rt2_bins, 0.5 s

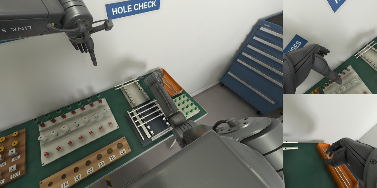R 592 -399 894, 30 -19 -94, 56 -76 33, 13, tips 13 27 105, 20 52 106, 5 53 105, -8 34 55, -18 33 50. L 562 -65 1198, 0 0 -100, -100 0 0, 81, tips 13 10 103, 18 -89 104, 3 -90 105, -11 -90 102, -24 -88 86. Base. Head -29 52. Camera 120 -38 1476, 54 -30 -79, -48 -88 0

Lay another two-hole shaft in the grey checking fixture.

0 141 166 127 105 110 194 214 128 128 128 128 128 128 128 128 128 128 128 128 128 128 128 128 128 128 128 128 128 0 128 128 128 128 128 128 128 128 128 128 128 128 128 128 128 128 128 128 128 128
